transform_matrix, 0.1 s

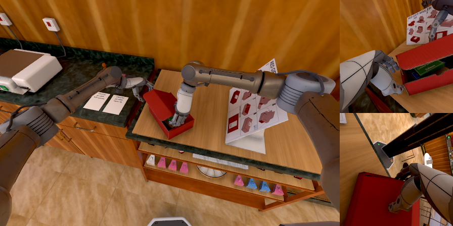R 604 -51 138, 29 37 -88, -96 9 -27, 75, tips 11 5 134, 25 96 135, 7 97 135, -12 95 131. L 751 97 121, -5 -36 -93, -58 77 -26, 49, tips 13 -18 134, 26 -84 136, 6 -83 136, -11 -84 131. Base. Head -2 50. Camera 134 -2 722, 63 -2 -77, -4 -100 0
right matrix: 0.024 -0.958 0.286 0.604 -0.924 0.088 0.373 -0.051 -0.383 -0.273 -0.883 0.138; gripper: 0.075; thumb: 0.011 0.005 0.134; index: 0.025 0.096 0.135; middle: 0.007 0.097 0.135; ring: -0.012 0.095 0.131
left matrix: -0.814 -0.578 -0.053 0.751 -0.526 0.773 -0.356 0.097 0.247 -0.262 -0.933 0.121; gripper: 0.049; thumb: 0.013 -0.018 0.134; index: 0.026 -0.084 0.136; middle: 0.006 -0.083 0.136; ring: -0.011 -0.084 0.131
base: 0.000 0.000 0.000
head: -0.038 0.878

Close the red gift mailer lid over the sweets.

right matrix: 0.021 -0.960 0.278 0.604 -0.917 0.093 0.389 -0.050 -0.399 -0.263 -0.878 0.136; gripper: 0.060; thumb: 0.012 0.008 0.134; index: 0.025 0.095 0.135; middle: 0.006 0.096 0.135; ring: -0.011 0.095 0.131
left matrix: -0.823 -0.567 -0.040 0.765 -0.524 0.784 -0.332 0.105 0.220 -0.252 -0.942 0.133; middle: 0.006 -0.083 0.135
